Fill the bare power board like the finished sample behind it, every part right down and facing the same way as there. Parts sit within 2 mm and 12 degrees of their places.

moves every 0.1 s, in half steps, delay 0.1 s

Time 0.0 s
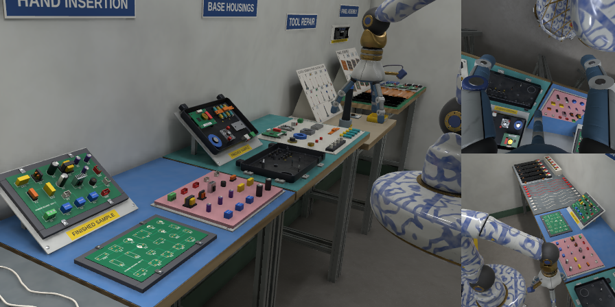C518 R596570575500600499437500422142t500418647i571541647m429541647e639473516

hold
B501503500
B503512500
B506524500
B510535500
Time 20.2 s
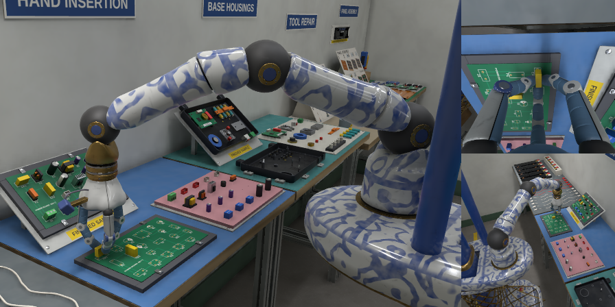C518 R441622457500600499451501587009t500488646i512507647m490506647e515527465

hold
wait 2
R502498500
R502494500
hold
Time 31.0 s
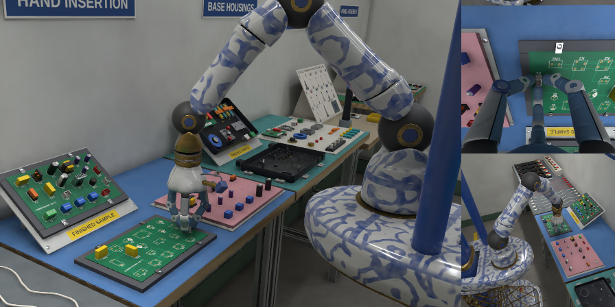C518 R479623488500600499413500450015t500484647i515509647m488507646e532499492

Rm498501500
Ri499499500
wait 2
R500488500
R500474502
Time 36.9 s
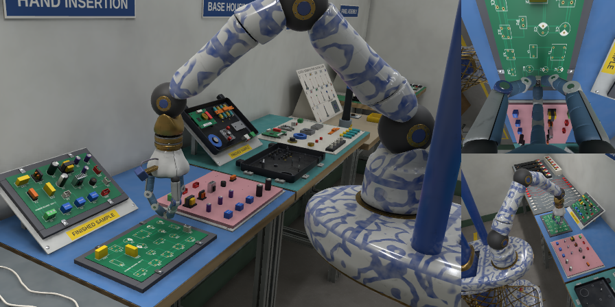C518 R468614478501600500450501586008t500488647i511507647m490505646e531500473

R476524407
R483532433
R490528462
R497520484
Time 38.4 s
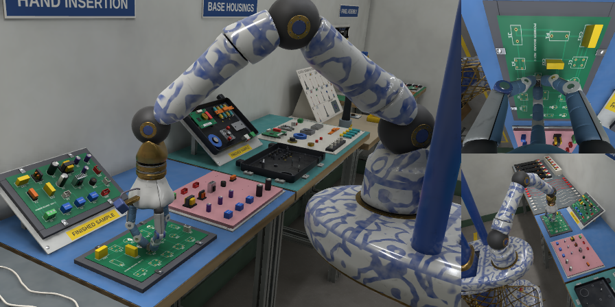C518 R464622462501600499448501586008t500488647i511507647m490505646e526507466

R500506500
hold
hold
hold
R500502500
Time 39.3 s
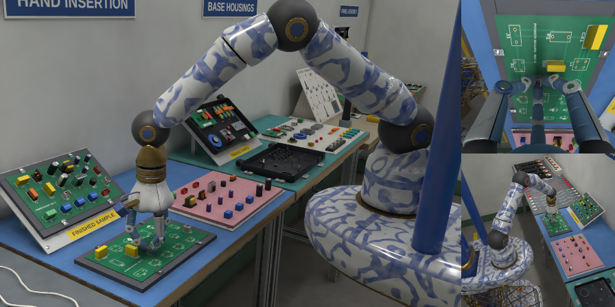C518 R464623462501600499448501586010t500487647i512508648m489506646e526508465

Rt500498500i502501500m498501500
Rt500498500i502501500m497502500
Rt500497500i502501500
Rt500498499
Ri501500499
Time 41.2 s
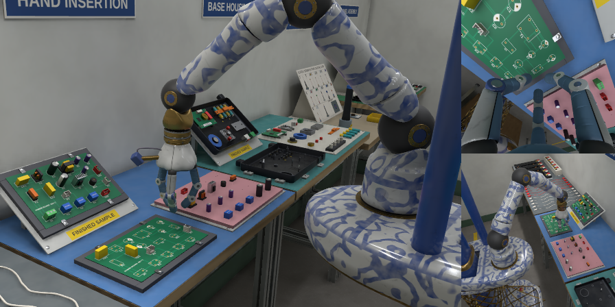C518 R474613500500600498527501596026t500479646i518511647m482511646e533498478

R537500627502578500500
R537502623502576500500
R535506613500572498500
R528514593500558498500e483522529
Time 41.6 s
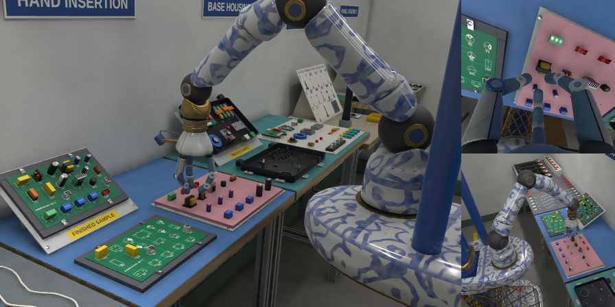C518 R482613525500600498574501567026t500479646i518511647m482511646e531499487

R519520567502542500500
R512518536502524500500
R505512514
R502508504502502500500
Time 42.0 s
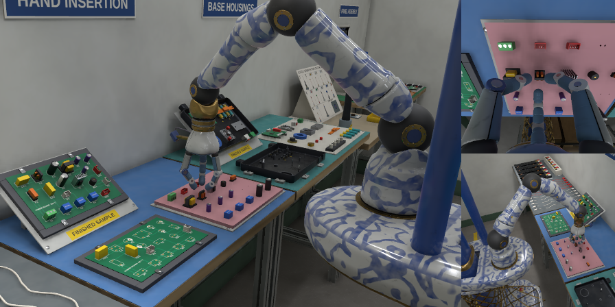C518 R484617535501600498586500550026t500479646i518511647m482511646e528503490

hold
hold
R500498500
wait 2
R500512500
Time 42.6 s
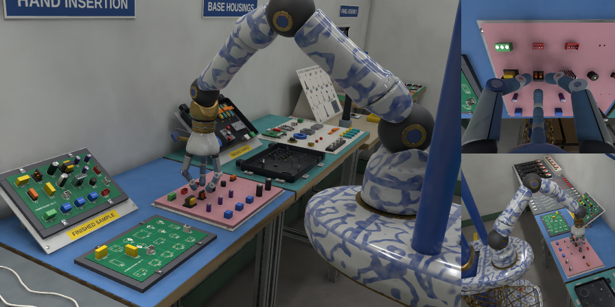C518 R484617535500600499587500550026t500479646i518511647m482511646e528503490

R500526500t500502500i498499500m502498500
R500526500t500504500i496497500m504497500
R500518500t500504500
Rt500504500i496497500m504498500
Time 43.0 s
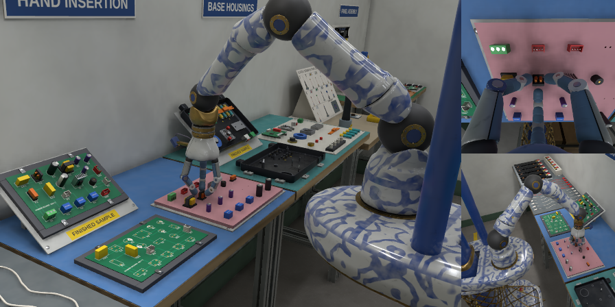C518 R484622535501600499587500550020t500482646i516509647m485509647e526506491

R500502500t500504500i495498500m504498500
Rt500501500i498499499m501499499
Rt500502498i495497497m504498497
Ri496497497
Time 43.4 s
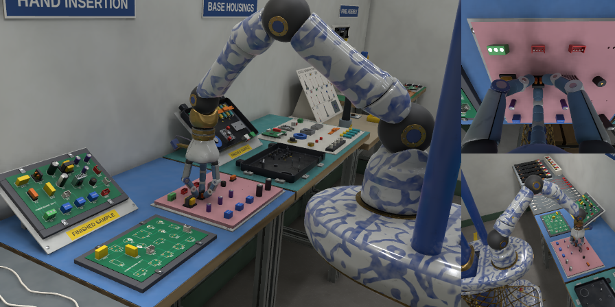C518 R484622535500600499587500550016t500484647i514508647m486508647e526506491

hold
Rt500503499i497498498m503498499
R500492500
R500484500
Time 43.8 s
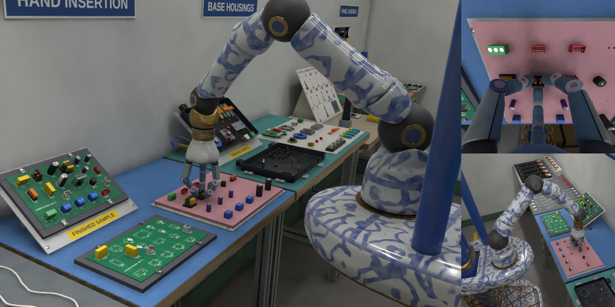C518 R484622535501600499587500550016t500484646i514508646m486507646e526505491

R500470498500498500500
R498460492500494500500
R485462473500482500500
R472470451500468500500
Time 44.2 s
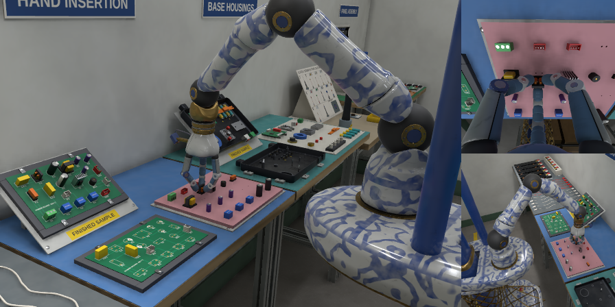C518 R484616534500600499585500553016t500484646i514508646m486507646e529502488

R455482424498452500500
R444492404498440500500
R437500393500432500500
R435500387500428500500
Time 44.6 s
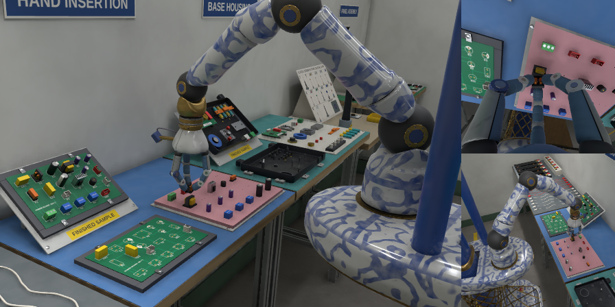C518 R474613516501600499559501580016t500484646i514508646m486507646e529501482

R433500387500428500500
R433498387500428500500
R435500387498428500500
R435500387498430502500
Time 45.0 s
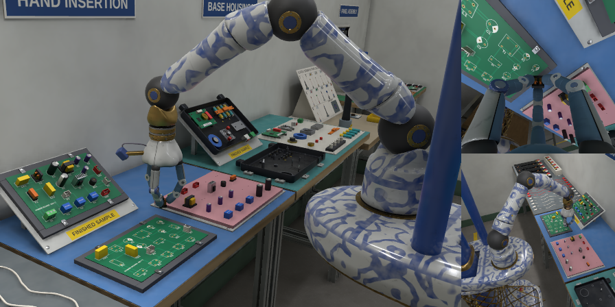C518 R460612492501600500510500599016t500484646i514508646m486507646e525507474

R435506391498432502500
R440514399500436502500
R452526418500448500500
R467532441498462500500
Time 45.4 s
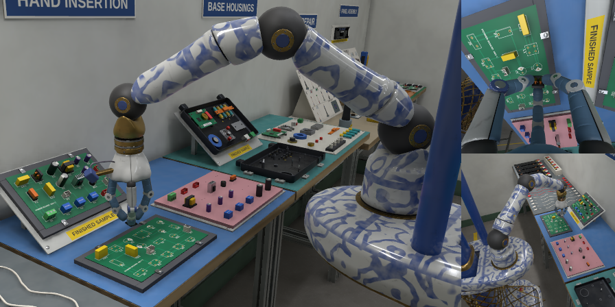C518 R448615470501600500462501593016t500484646i514508646m486507646e519517468

R483528469498478502500
R493518488
R498508496
hold
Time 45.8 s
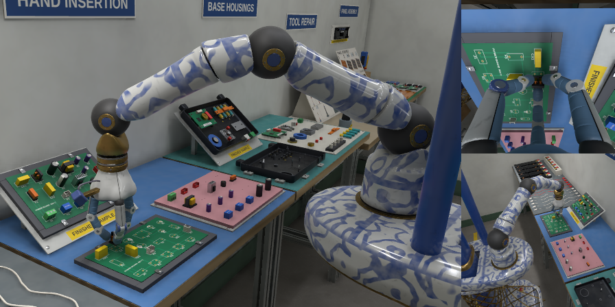C518 R444620464501600499450501587016t500484646i514508646m486507646e517522467

hold
hold
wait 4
R502504502500498500500
R504508502500496500500
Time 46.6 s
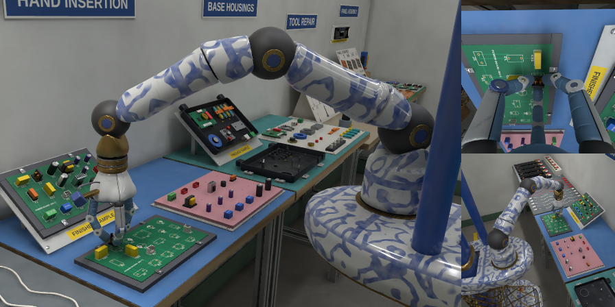C518 R444620464501600499450501587016t500484646i514508646m486507646e517522467

R502508502
R500508502
hold
hold
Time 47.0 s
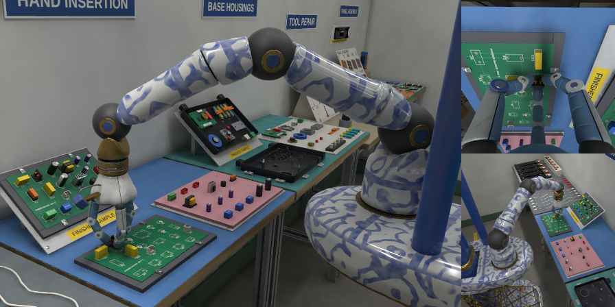C518 R445622464501600499449501586016t500484646i514508646m486507646e517522467

hold
hold
R500502500
R502504500t500502499i498498499m503499499
Rt500501500i499499500m501500500
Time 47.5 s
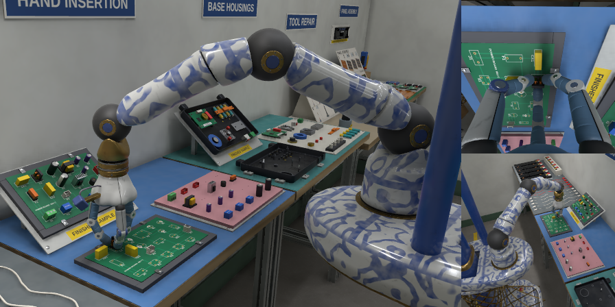C518 R445622464501600499449501586016t500484646i514508646m486507646e517522467

R500500500t500499500i501500500m499500500
Rt500498500i501501500m498500500
Rt500498500i502501500m498501500
Rt500498500m498501500
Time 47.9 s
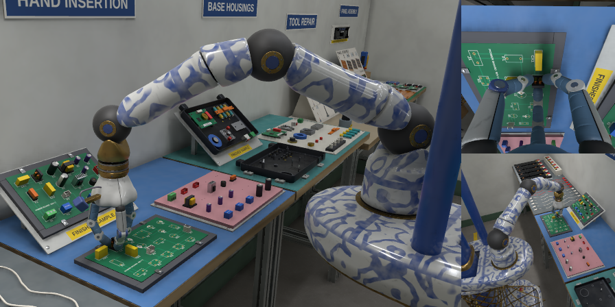C518 R445623464501600499449501586019t500482646i515508646m485508646e517523467

Rm498502500
Rt500499500i501501500
Rt500499500
Rm499501500
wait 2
R500488500
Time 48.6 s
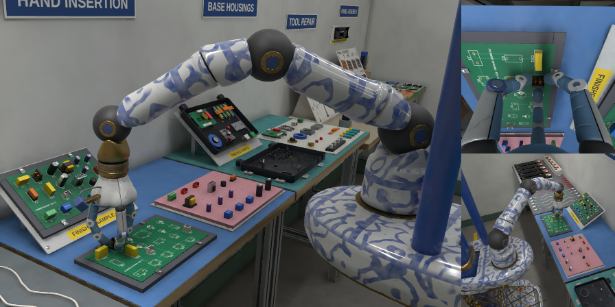C518 R445623464501600499449501586024t500480646i517510647m483510646e517523467

R500474502
R505464512
R509462528t500502500i497499500m502499500
R518474553i497498499m503498499
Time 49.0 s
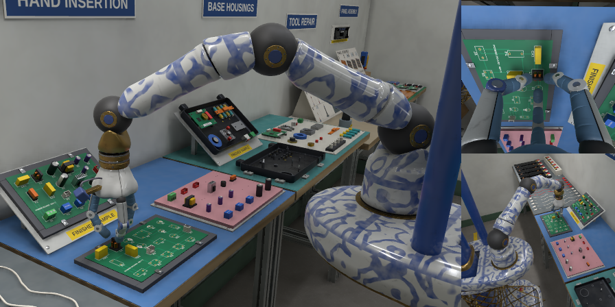C518 R445616467500600499449501586023t500480646i517509647m483510646e519518469

R527490577t500503499i495498498m504498498
R536500599t500500501i499500500m500499500
R543500610t500502499i497498499m503498499
R545498616t500501500i501500501m499500501
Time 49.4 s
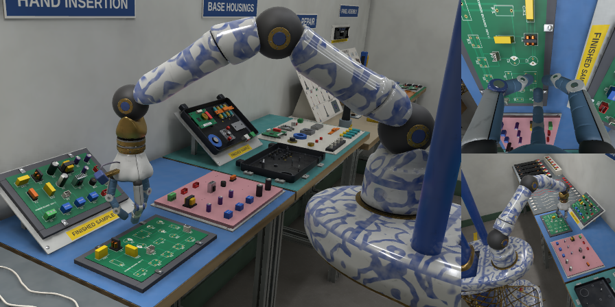C518 R452615486500600499449501586018t500482646i513508646m485508646e522511478

R545500616t500502499i499499499m501500500e514478547
R543500616t500502499i498499499m502499499
R543500614t500500501i499500500m501500500
R545500616t500501499i498499499m502499499
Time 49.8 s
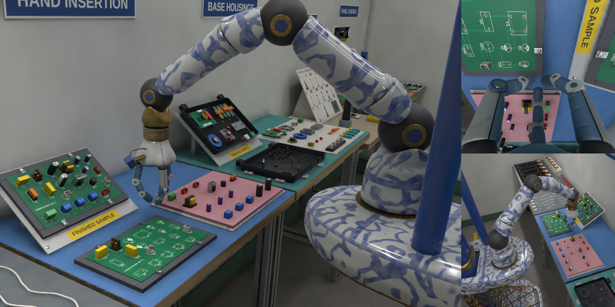C518 R461615510500600499449501586014t500484646i512507645m487507645e525507489

R545500614t500501500
R543502610t500499501i503501502m499501502
R539506604i503502502m498501502
R530514585
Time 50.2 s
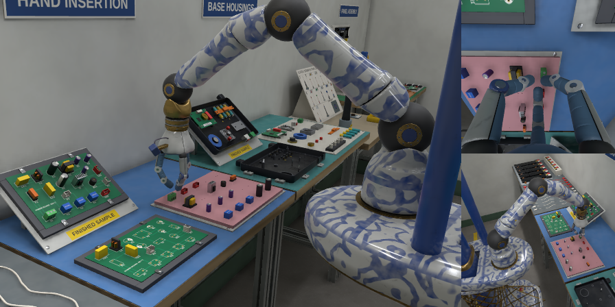C518 R470616534500600499449501586016t500484647i513508646m486508646e528506502

R523520559
R513520531
R505514514
hold
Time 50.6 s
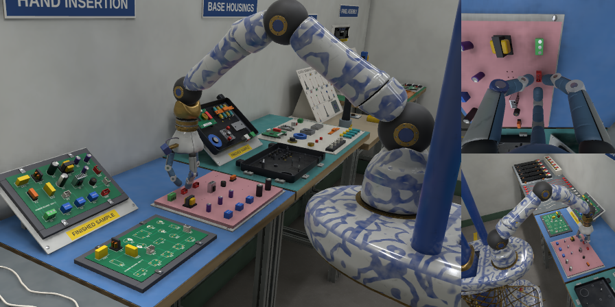C518 R473619543500600499449501586017t500483647i514508647m486508647e528509507

hold
hold
hold
R500510500500502500500
R500518500500504500500t500503500i498498500m503499500
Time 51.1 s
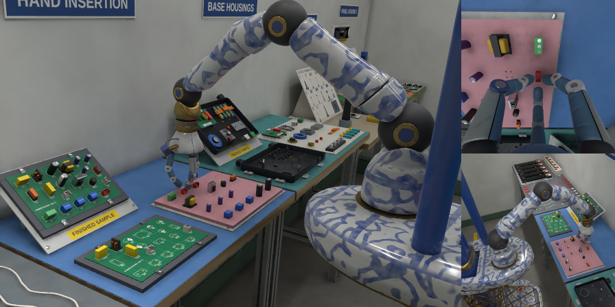C518 R473620543500600499449501586017t500483647i514508647m486508647e528509507

R500520500t500506500i496497500m504497500
R500514500i496497500m505497500
Ri498499500m505497500
Rt500502499i498499499m502499499
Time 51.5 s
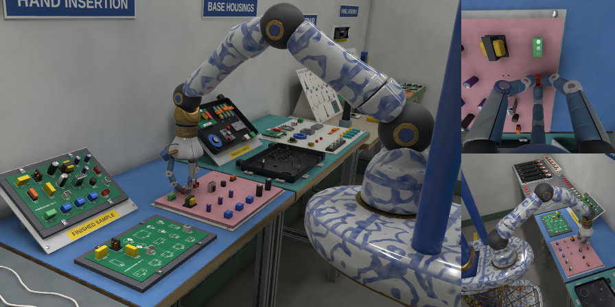C518 R473623543500600499451501587010t500487647i512507647m490506648e527511507

Rt500505498i494496497m504498497
hold
hold
R500494500i495496497
R502484498
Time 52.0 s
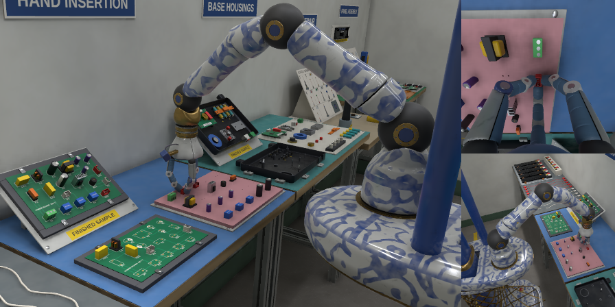C518 R473623543500600499451501587009t500488647i511507647m490506646e527511507

R503470486
R507460470
R509460440
R512468409
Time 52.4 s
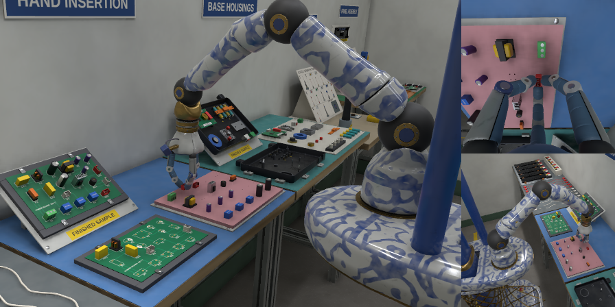C518 R474617538500600499451501587009t500488647i511507647m490506646e530504502

R517482383
R520494369
R520498363
R518500363
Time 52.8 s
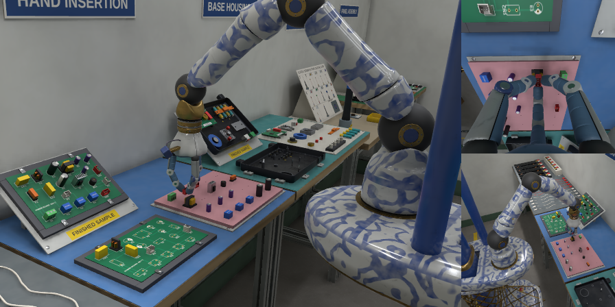C518 R478614513500600500450500587009t500488647i511507647m490506646e535496488

R518506369
R519514377
R516524399498498498500
R511532429
